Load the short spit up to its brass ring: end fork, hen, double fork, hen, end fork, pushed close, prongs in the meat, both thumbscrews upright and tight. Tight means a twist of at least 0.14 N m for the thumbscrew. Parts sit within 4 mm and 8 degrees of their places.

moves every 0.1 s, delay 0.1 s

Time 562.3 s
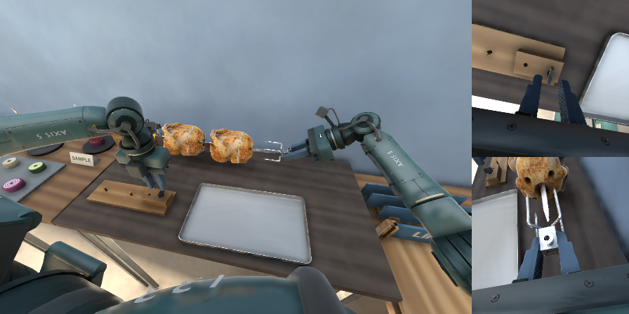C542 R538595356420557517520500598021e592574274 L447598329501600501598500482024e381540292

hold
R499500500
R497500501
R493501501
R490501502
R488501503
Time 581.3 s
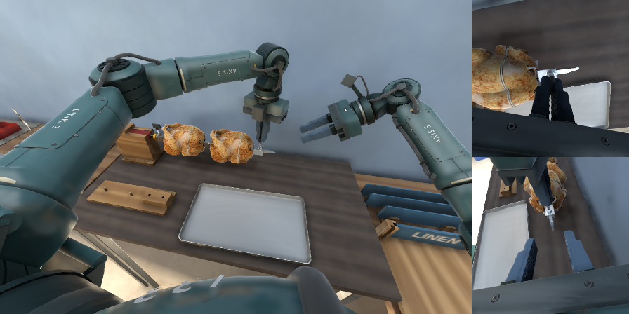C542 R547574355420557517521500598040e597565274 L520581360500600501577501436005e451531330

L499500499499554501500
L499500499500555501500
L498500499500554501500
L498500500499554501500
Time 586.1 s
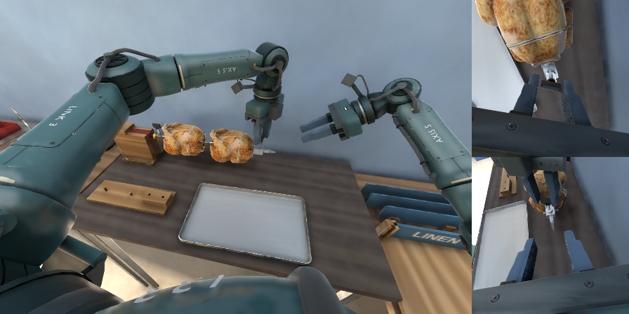C542 R547574355420557517520500598040e597565275 L520581360500600501559499580032e451529330

L500500500500449500500
L500500500500468500500
L500500500500488500500
hold
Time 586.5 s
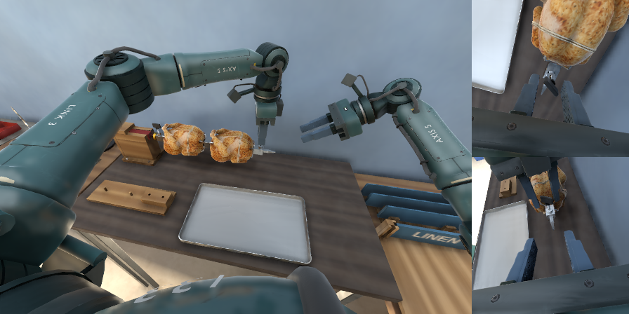C542 R547574355420557517520500598040e597565275 L519581360500600500505500600032e451528330

L500500500500500500468
hold
hold
hold
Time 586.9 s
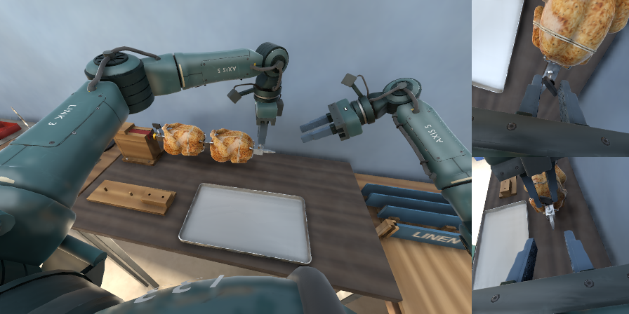C542 R547574355420557517520500598040e597565275 L519581360500600501505499600017e451528330

hold
hold
hold
hold
L500500500500522500500
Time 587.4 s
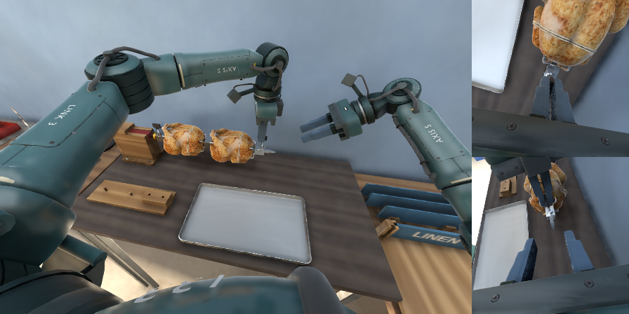C542 R547574355420557517521500598040e597565275 L519581360500600500505500600005e451528330

L500500500500544500500
L500500500500554500500
L500500499500555501500
L500500499499554501500
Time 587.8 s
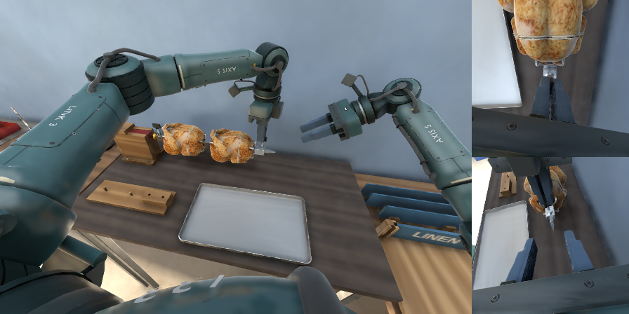C542 R547574355420557517521500598040e597565275 L520581360500600501553499585005e451529330

L500500498499554501500
L499500498499554501500
L499500498499555501500
L499500497498554501500
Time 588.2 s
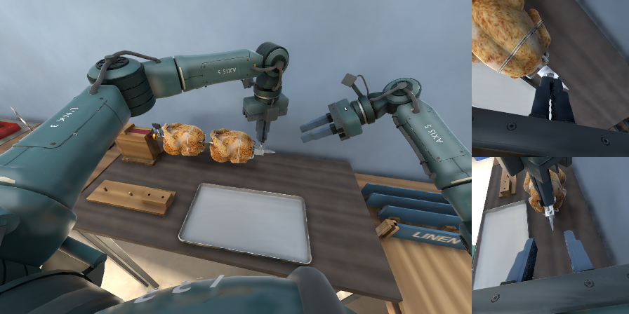C542 R547574355420557517521500598040e597565274 L520580361500600502598499521005e451530330

L499500497498555501500
L499500498499555501500
L499500498499554501500
L499501498499555501500
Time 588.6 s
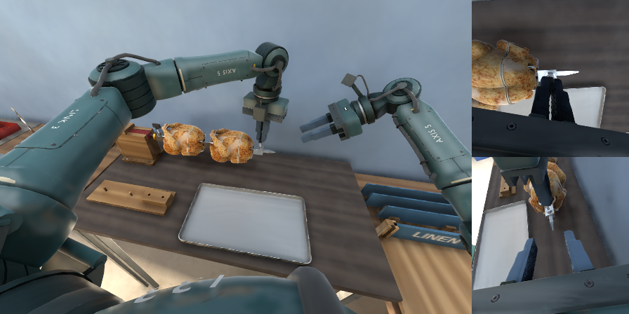C542 R547574355420557517521500598040e597565274 L520580360501600502583500445005e451531330

L498501499499555501500
L498501499499555501500
L498501500499554501500
L497501500499554501500
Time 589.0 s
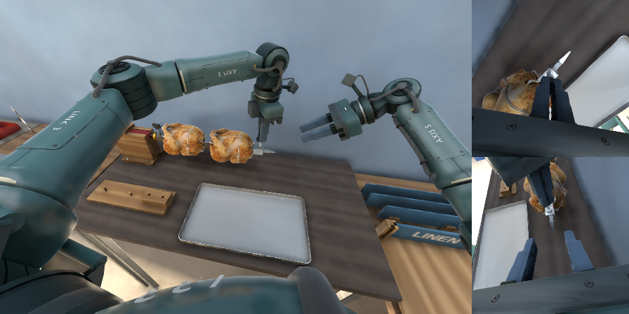C542 R547574355420557517520500598040e597565275 L520581360501600501518501402005e451532330

L497501500500554501500
L497501501500554501500
L498501501500554501500
L498501501500554501500e500498500
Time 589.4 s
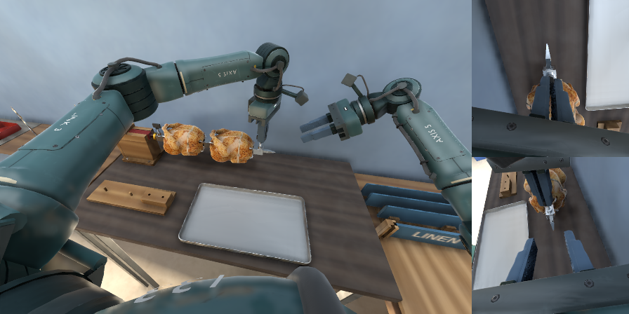C542 R547574355420557517520500598040e597565275 L520581360500600501441501419005e451533330

L498501501500554501500
L498501501500554500500
L499501501500555500500
L499500501500555501500
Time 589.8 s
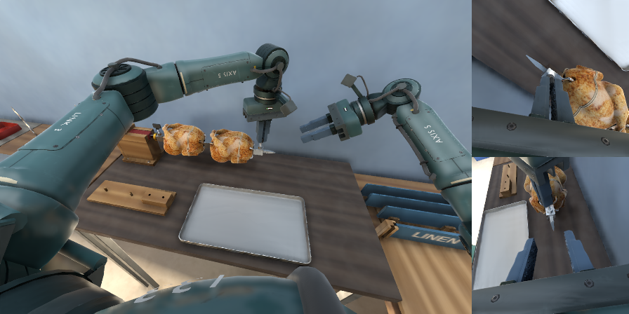C542 R547574355420557517520500598040e597565275 L520581360500600500401501485005e451533330

L500500501500554501500
L500500501500554500500
L500500500500550500527
L500500500500532500500
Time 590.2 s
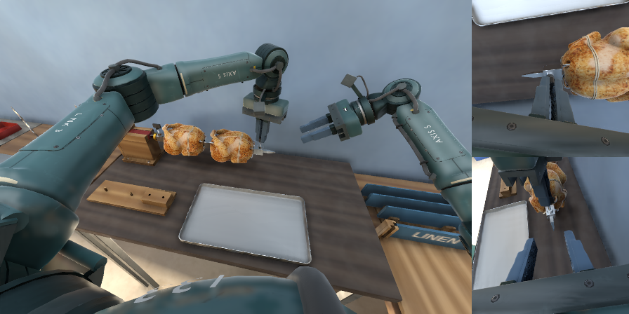C542 R547574355420557517521500598040e597565275 L519581360500600500420500560005e451534330

L501500500500512500500
hold
hold
hold
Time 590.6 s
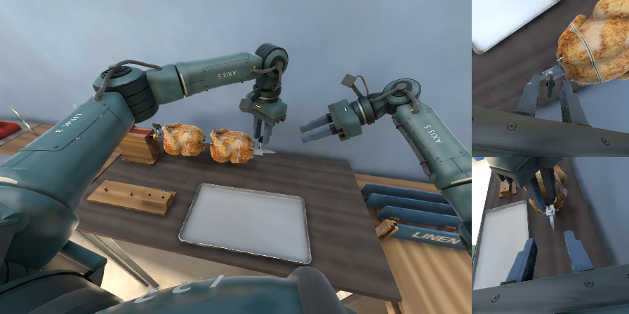C542 R547574355420557517521500598040e597565275 L520581360500600500441500581032e451534330

L500500500500497500500
L500500500500478500500
L500500500500458500500
L500500500500447500500
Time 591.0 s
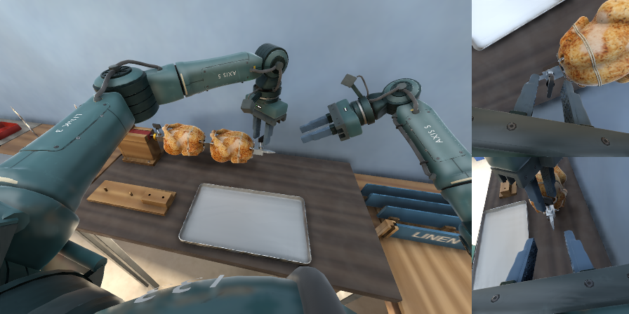C542 R547574355420557517521500598040e597565275 L520581360500600500431500572032e451534330

L500500500500446500500
L500500500500446500500
L500500500500446500500
L500500500500446500500e498496499
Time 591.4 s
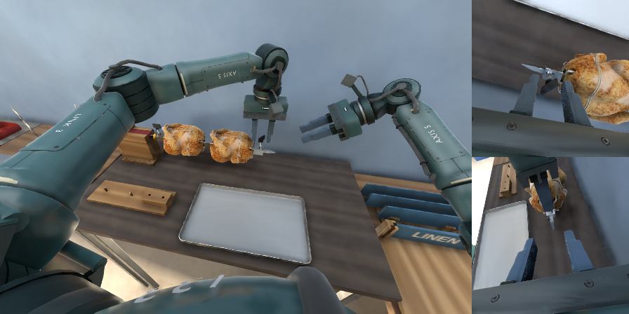C542 R547574355420557517521500598040e597565275 L520581360500600500400500502032e451534330

L500500500501446500500
L500500500501446500500
L500500500500445500500
L500500500500445500500
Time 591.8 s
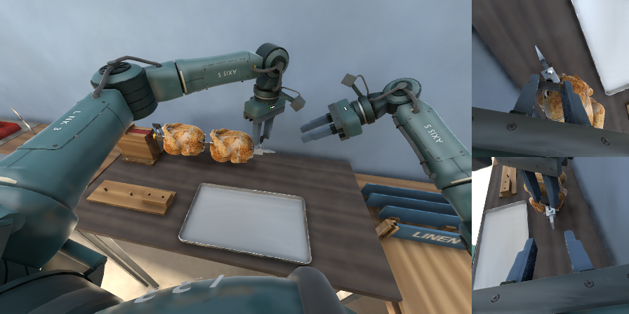C542 R547574355420557517521500598040e597565275 L520581360500600501428501430032e451532330

L500500500500446500500
L500500500500446499500
L500500500501446499500
L500500500501445500500
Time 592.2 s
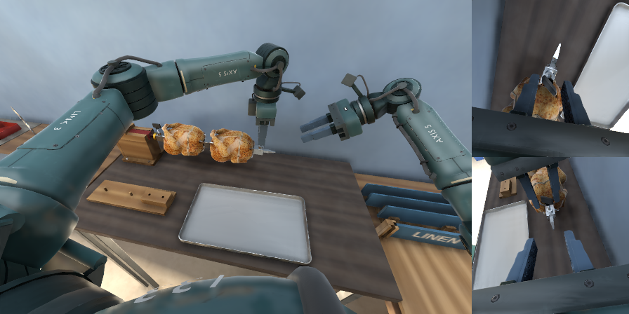C542 R547574355420557517520500598040e597565275 L520581360500600500500500400032e451532330

L500500500500446500500
L500500500500446500500
L499500500500446500500
L500500500500446500500e499495499
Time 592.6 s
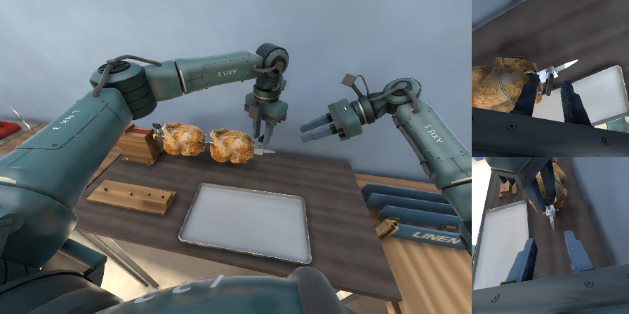C542 R547574355420557517520500598040e597565275 L520581360500600501572501431032e451532330

L500500500500445500500
L500499500500446500500
L500500500501446500500
L500500500501445500500
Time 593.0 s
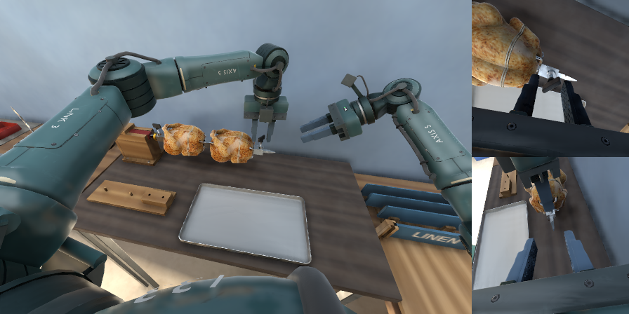C542 R547574355420557517520500598040e597565275 L520581360500600500600500503032e451530330

L500500500500446499500
L500500500500446499500
L500500500500447500500
L500500500500446500500
